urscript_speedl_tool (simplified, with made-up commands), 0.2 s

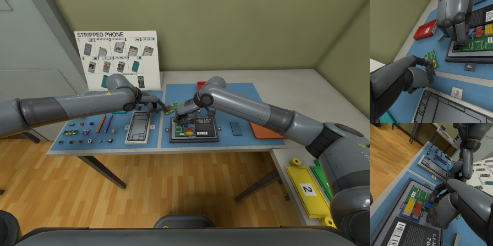R 0 509 401, 0 100 -2, -99 0 15, 0, tips 17 34 108, 25 57 109, 6 45 63, -14 43 56. L -153 507 459, -4 100 -5, -68 -7 -73, 0, tips 35 -77 95, 30 -110 121, 6 -40 65, -13 -38 59. Base. Head 0 52. Camera 1339, 0 78 62, 100 0 0

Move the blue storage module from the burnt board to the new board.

right: speedl(in_tool([0.000, 0.000, 0.008, 0.00, 0.00, 0.00]), a=5)
right: rq_move(255)
right: set_thumb([0.000, 0.000, 0.000])
right: set_index([0.000, 0.000, 0.000])
right: set_middle([0.000, 0.000, 0.000])
right: set_ring([0.000, 0.000, 0.000])
left: speedl(in_tool([0.000, 0.000, 0.000, 0.00, 0.00, 0.00]), a=5)
left: rq_move(255)
left: set_thumb([0.000, 0.000, 0.000])
left: set_index([0.000, 0.000, 0.000])
left: set_middle([0.000, 0.000, 0.000])
left: set_ring([0.000, 0.000, 0.000])
set_base([0.000, 0.000, 0.00])
set_head([0.00, 0.00])
